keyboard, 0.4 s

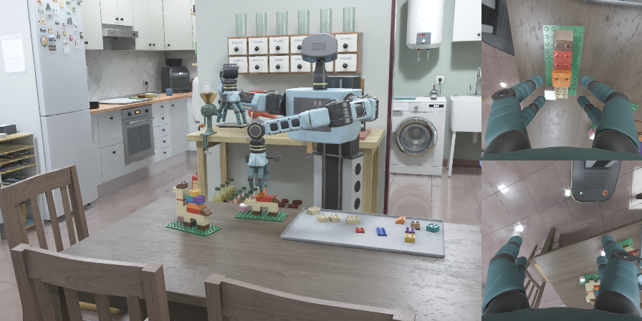R -49 276 2186, 0 100 0, 74 0 -67, 112, tips 19 -66 131, 19 66 131, -19 66 131, -19 -66 131. L 59 485 1809, 1 100 2, -29 2 -96, 52, tips 18 34 131, 19 -34 131, -19 -34 131, -19 34 131. Camera 609, 0 21 98, 100 2 0

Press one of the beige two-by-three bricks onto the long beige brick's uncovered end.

R> d1 L> d97 r2 s33 q7
